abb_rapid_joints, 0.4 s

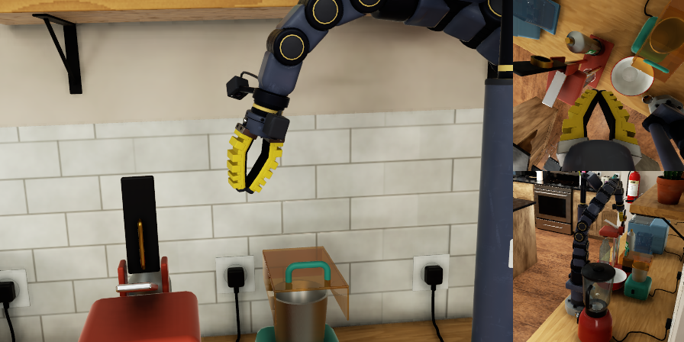R joints -98 0 15 21 -36 26 -103, 89 374 439, 8 31 -95, 32 -91 -27, 0. Camera -561 413 578, 98 -8 -19, -9 -100 -3
MoveAbsJ [-98.4,-0.1,14.8,20.8,-36.0,26.2,-102.6], vmax, fine, tool0;
g_MoveTo 0.0;

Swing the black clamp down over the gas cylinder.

MoveAbsJ [-103.4,0.5,16.0,20.9,-34.8,21.5,-108.8], vmax, fine, tool0;
g_MoveTo 0.2;
